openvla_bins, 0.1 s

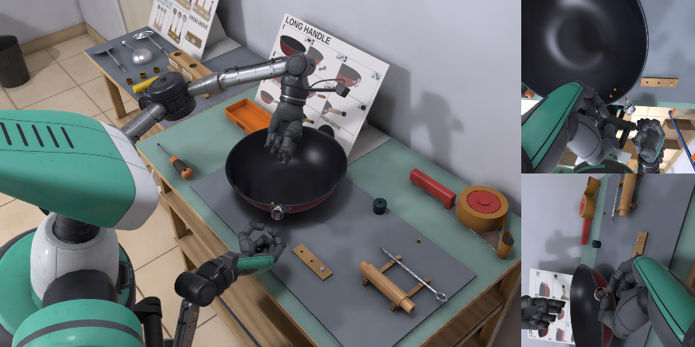R 12 112 1082, 20 -74 65, 86 45 25, 0, tips 18 35 106, 18 58 108, 6 43 74, -10 40 66, -21 39 59. L 50 -22 1124, -28 89 -37, 0 -39 -92, 4, tips 18 -33 107, 18 -61 108, 6 -44 74, -10 -40 66, -22 -39 59. Base. Camera 952, -8 -73 -68

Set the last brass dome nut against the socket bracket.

128 128 128 128 128 128 1 128 128 128 128 128 128 128 128 128 128 128 128 128 128 128 128 128 128 128 128 128 12 128 128 128 128 128 128 128 128 128 128 128 128 128 128 128 130 128 119
